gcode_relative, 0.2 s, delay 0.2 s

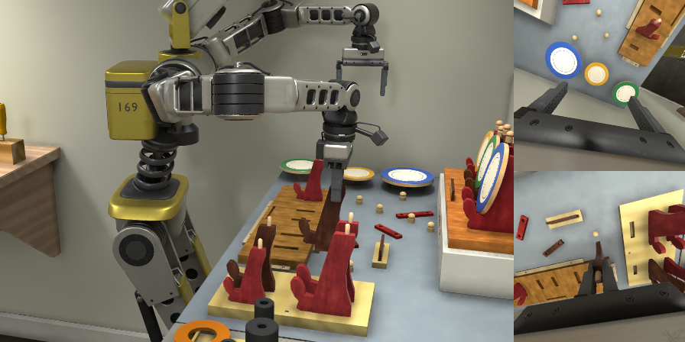R 402 -250 175, 0 0 -100, -20 -98 0, 11. L 500 280 291, 0 0 -100, -100 0 0, 110. Base. Camera 296 -1525 640, -5 95 -31, 100 5 0

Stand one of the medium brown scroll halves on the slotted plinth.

T1 G91 G1 X-6.2 Y46.6 Z1.1 A0.0 B0.0 C0.0 S0.1
